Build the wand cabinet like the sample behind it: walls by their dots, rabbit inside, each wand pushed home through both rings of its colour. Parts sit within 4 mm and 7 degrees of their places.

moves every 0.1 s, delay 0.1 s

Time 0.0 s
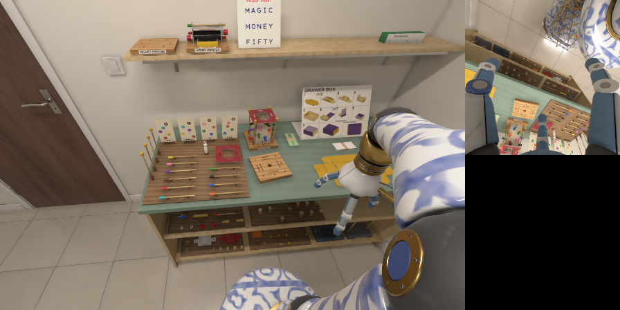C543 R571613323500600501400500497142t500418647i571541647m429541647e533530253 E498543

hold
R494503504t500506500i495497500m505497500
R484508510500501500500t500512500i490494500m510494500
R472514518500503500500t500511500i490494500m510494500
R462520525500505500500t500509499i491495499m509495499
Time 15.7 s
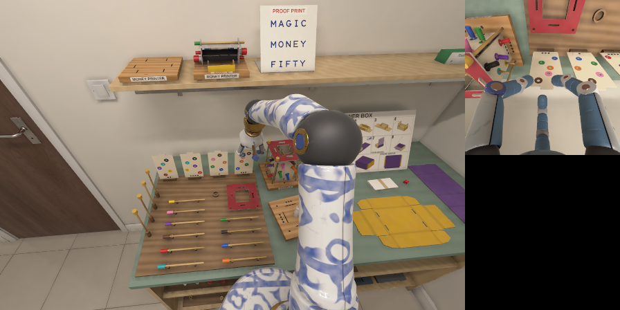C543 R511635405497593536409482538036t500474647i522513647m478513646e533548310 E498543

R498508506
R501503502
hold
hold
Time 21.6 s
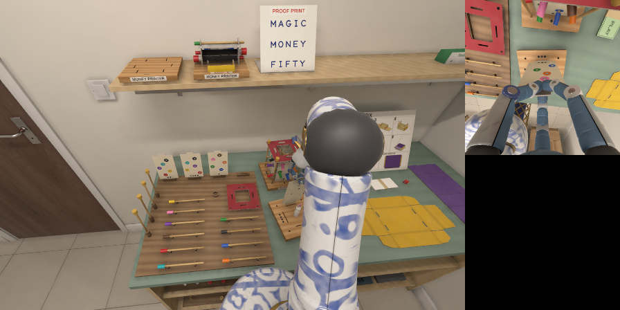C543 R560640368500600501596500473000t500494646i506503646m491505646e534541300 E498543

R500503500499503499500
hold
R500500499500501500500
hold
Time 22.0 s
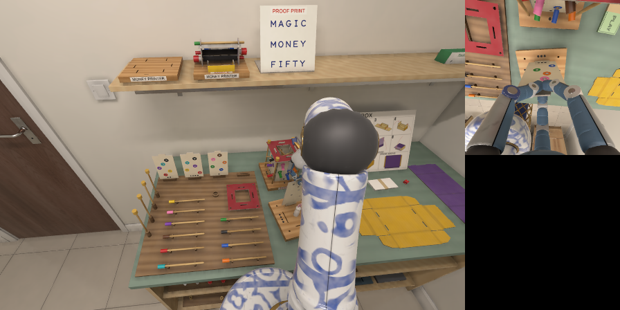C543 R560641368501600500595499470000t500494646i506503646m491505646e534542301 E498543

hold
hold
R500500500
R499501499
R499502499
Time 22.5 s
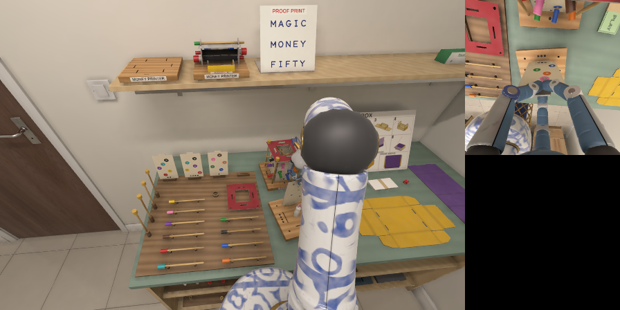C543 R560642368501600499595499470000t500494646i506503646m491505646e534542300 E498543

R500502500
R500502500
R500502500
R500503500
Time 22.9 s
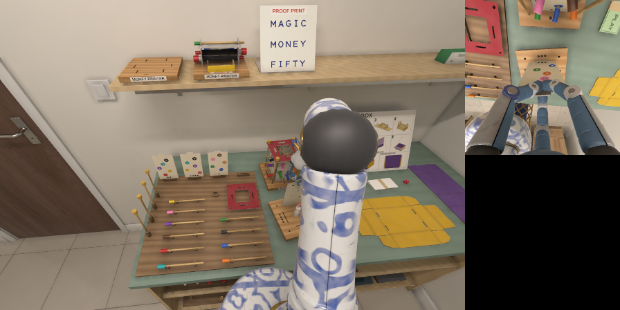C543 R559643368501600499595499470000t500494646i506503646m491505646e534542301 E498543

R500504500
R500504500
R500504500
R500504500
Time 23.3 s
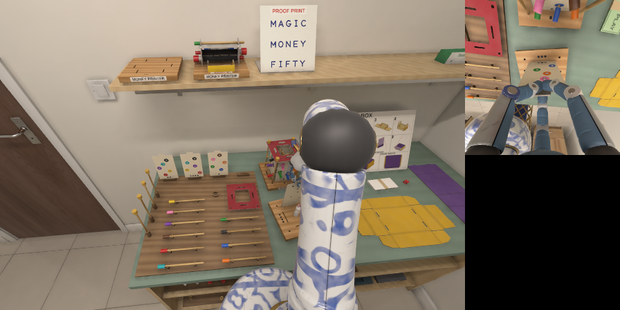C543 R559644368501600499595499470000t500494646i506503646m491505646e534543302 E498543

R500503500
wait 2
Rt500507496i490495494m510494495
Rt500502499i496498498m503498498
Rt500499500i501500500m499500500
Rt500499500i501501500m499501500
Rt500498500i502501500m499501500
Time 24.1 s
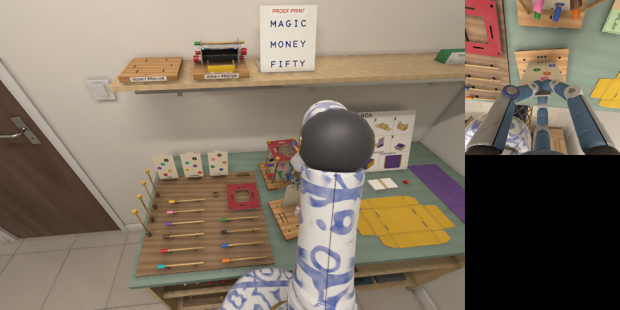C543 R559645368501600499595499470005t500492646i508504646m489507646e534543302 E498543

Rt500498500i502501500m498501500
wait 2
Rt500497500i502502500
Rt500497500m501499500
Rt500496500i503502500m500500501
Rt500494500i505503500m498501500
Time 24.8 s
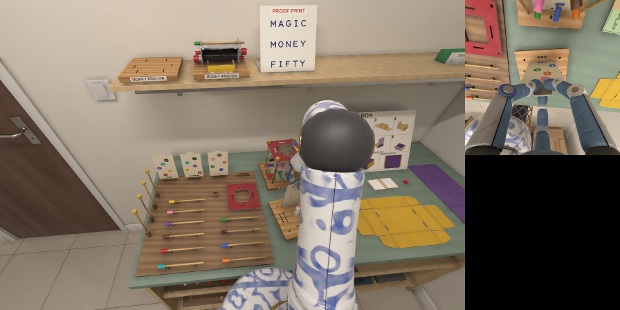C543 R559645368501600499595499470010t500488646i511506646m488507646e534543302 E498543

hold
Rm498501500
hold
hold
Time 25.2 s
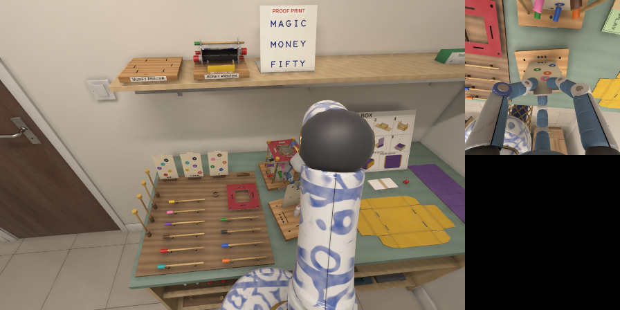C543 R559645368501600499595499470018t500482646i515508646m486508646e534543302 E498543

hold
hold
Rt500497500i503502500m496502500
hold
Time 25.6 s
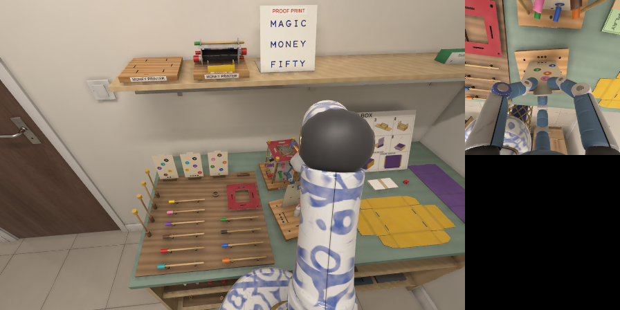C543 R559645368501600499595499470019t500482646i516509646m485508646e534543302 E498543

hold
hold
hold
hold
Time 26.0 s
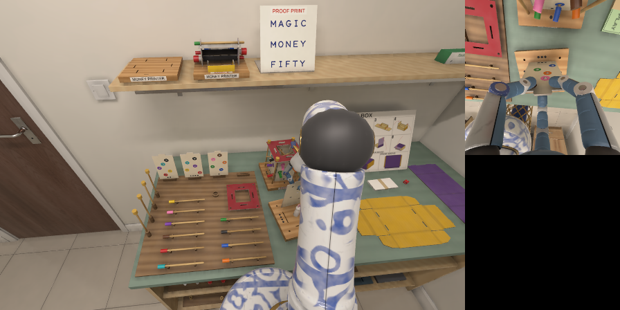C543 R559645368501600499595499470026t500479646i518510646m482510646e534543302 E498543

hold
hold
hold
R500487500t500495500i504502500m496502500
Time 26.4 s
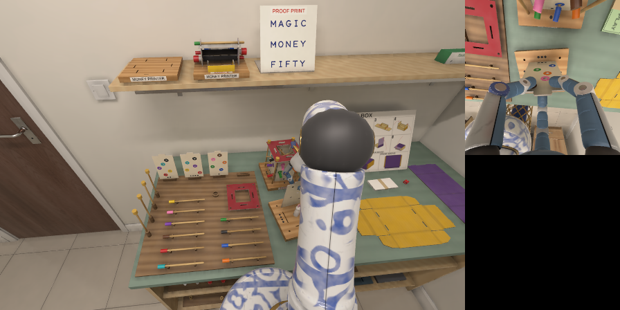C543 R559645368501600499595499470026t500479646i518510646m482510646e534543302 E498543

R498475500500498500500
R489476501501490500500
R478485504503481501500
R463492508505475500500m499501500
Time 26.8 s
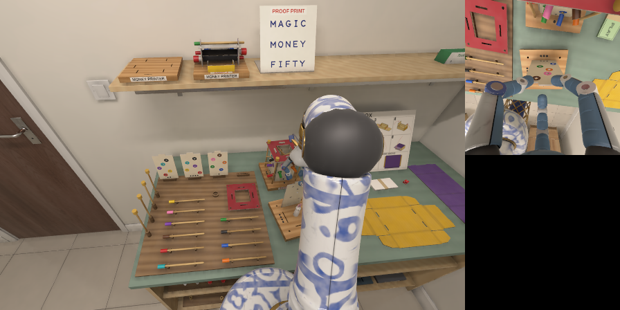C543 R555636369501600502599500484035t500475646i522512646m478512647e533540297 E498543

R452497509505472500500
R447499509505470499500
R448500510505471499500
R448500510506471498500
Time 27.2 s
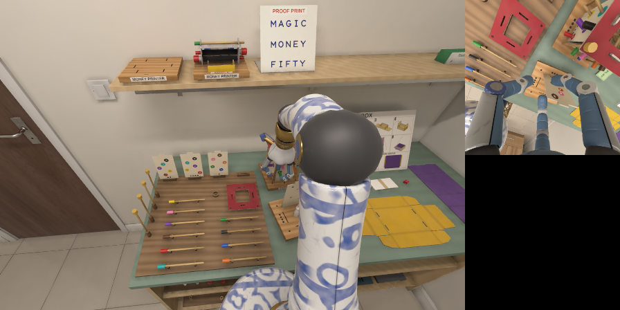C543 R533636373500600510596497527035t500475646i522512646m477513647e529539294 E498543

R448500510506470497500
R448499509506469497500
R449499510506468497500
R450500510507469496500
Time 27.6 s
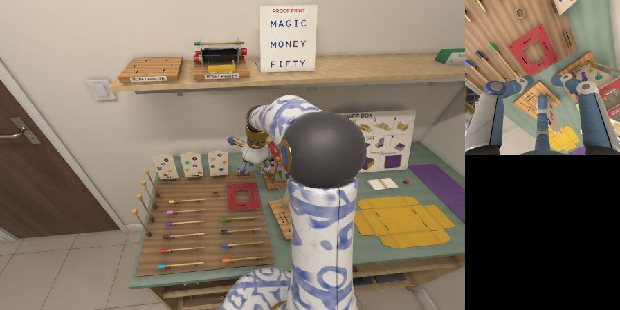C543 R511635378499598518574489566035t500475646i522512646m477513647e524539294 E498543

R450500509507469495500
R450500509507469493500
R451499510507469493500
R451500509507469492500
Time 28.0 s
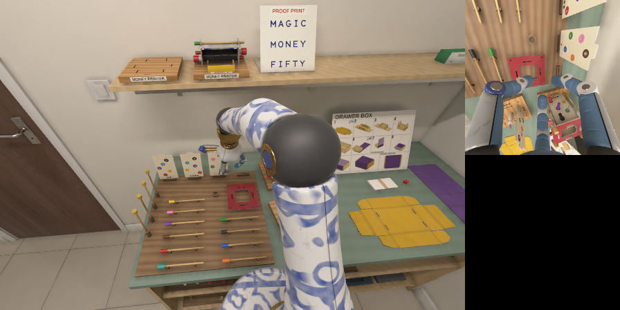C543 R489635382498596527535475590035t500475646i522512646m477513647e518541296 E498543

R451499509507469492500
R451499510507470491500
R450500510507470490500
R449500510507471490500
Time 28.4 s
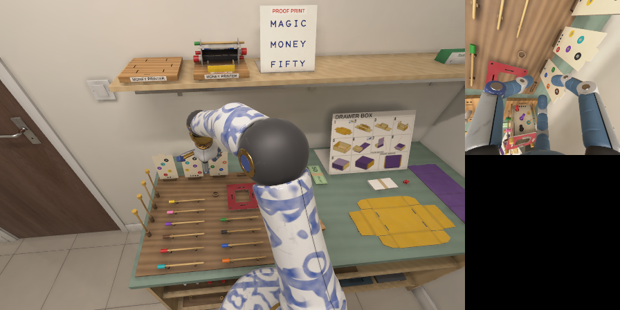C543 R467635386497593536487464593035t500475646i522512646m477513647e509546300 E498543

R450500510508472490500
R449499510508472489500
R449499510507473488500
R448500510507473488500
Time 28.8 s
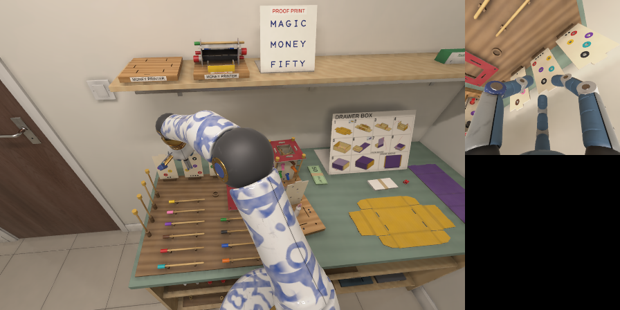C543 R445635391496590544445462574035t500475646i522512646m477513647e499554305 E498543

R448500510507474488500
R450501510507475488500
R456504511507476488500
R472508511506482491500
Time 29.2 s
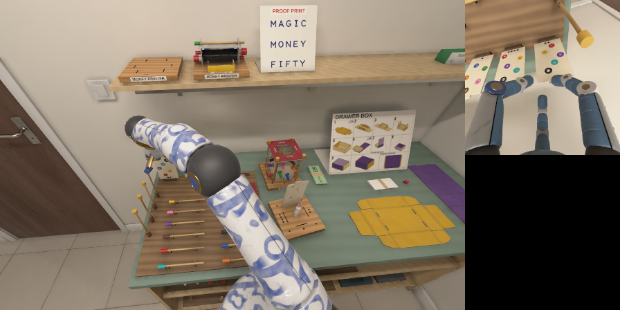C543 R424636395495586551415469544035t500475646i522512646m477513647e486569309 E498543

R487510509504489494500
R496507506
hold
hold
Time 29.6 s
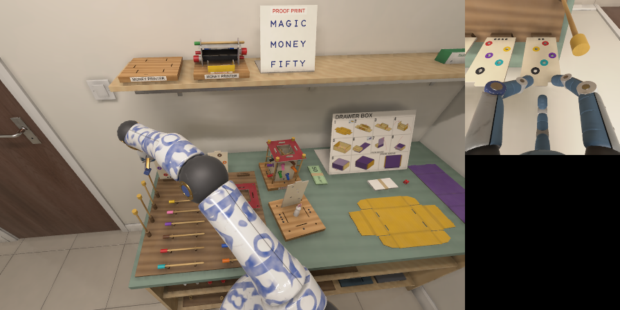C543 R420639398495585553410473534035t500475646i522512646m477513647e484574311 E498543

hold
hold
R500507504t500502500i498499500m502499500
R500514509t500504500i496498500m504498500
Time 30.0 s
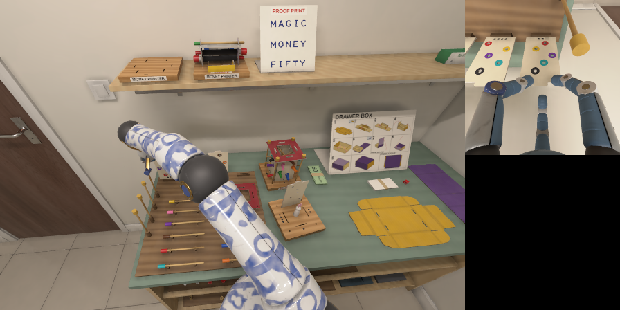C543 R420640398495585553410473534035t500475646i522512646m478513647e483575311 E498543

R499517511i496498500
R499515509t500504500i496498500m504497500
R500508505t500501500i497499499m503498499
Rt500505498i493496497m507496497
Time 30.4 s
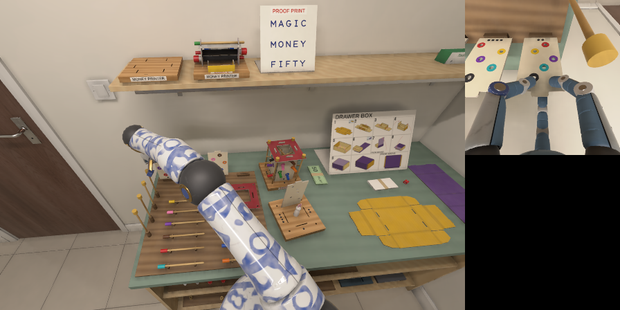C543 R420646402495585553410473535025t500479646i518510646m482510646e482580314 E498543

Rt500501500i499499500m501499500
R500500500t500503499i496497498m504498498
Rt500499502i501501502m499501502
Rt500503501i498499501m502499501
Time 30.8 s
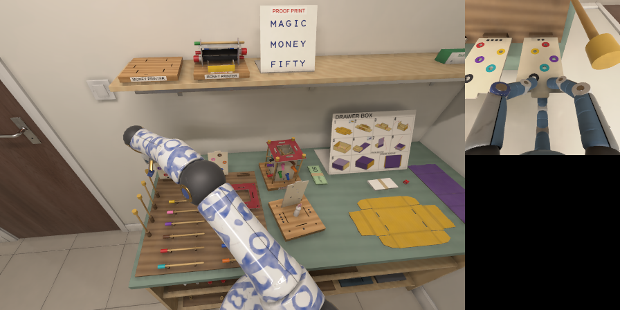C543 R420646402495585553410473534018t500482646i514508645m486508645e482580314 E498543

R500499500
Rt500505500i496498500m504498500
Rt500505500i496498500m504498500
Rt500505500i496498500m504498500
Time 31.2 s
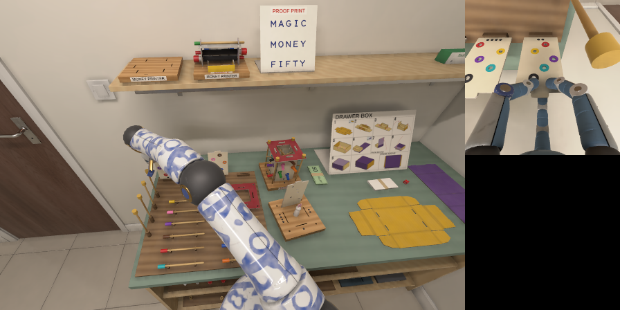C543 R420645402495585553410473534013t500486647i512507647m487507647e482580314 E498543

Rt500505500i495498500m499500500
Rt500505500i495498500m499500499
Rt500505500i494497499m500500499
Rt500505500i494497499
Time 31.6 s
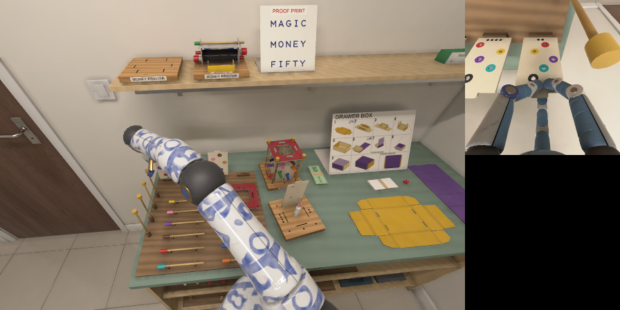C543 R420646402495585553410473534007t500492647i509505647m485508647e482580314 E498543

Rt500502499i496498498m505498498
Rt500505496i491495494m510494495
Rt500509494i486493491m515491492
Rt500510494i486493490m516491491
Ri486493491
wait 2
R500491500
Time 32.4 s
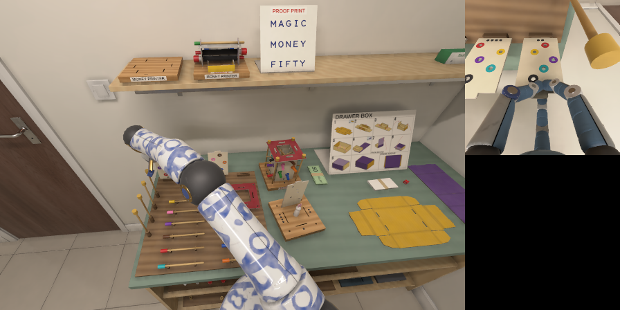C543 R420646402495585553410473535003t500494646i507503646m486507647e482580314 E498543

R500480500
R502469498500503501500
R505460497500507503500
R510454493499510505500m511494494
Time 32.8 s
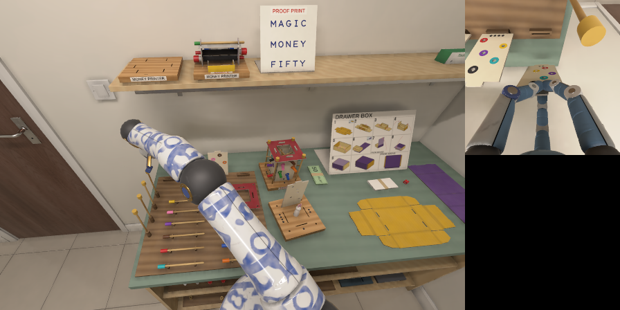C543 R420636401495585553412472537000t500494646i506503646m490505645e483577312 E498543

R515449489498513505500
R522450485497515505500
R526453483497516506500
R532457481497517507500
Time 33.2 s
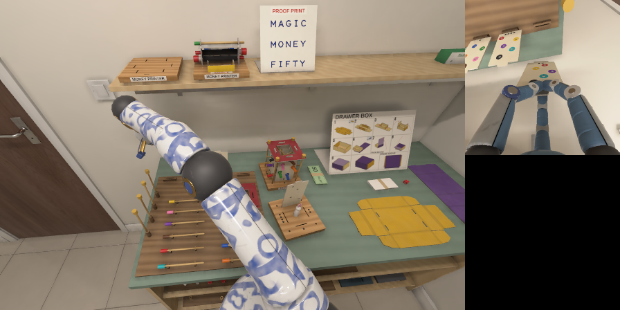C543 R428615396498586551423466554000t500494646i506503646m490506645e489564307 E498543

R534462480497518507500
R538467479497519507500
R541471480497520507500
R543476482497522508500
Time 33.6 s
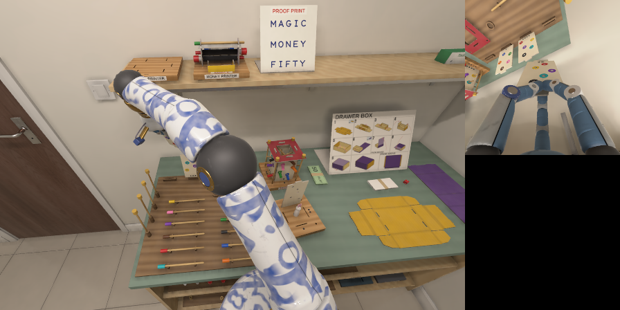C543 R443600388501588548444461573000t500494646i506503646m490506645e500549298 E498543

R545481483497524508500
R546487485497525508500
R546492488497525508500
R546496490498526508500
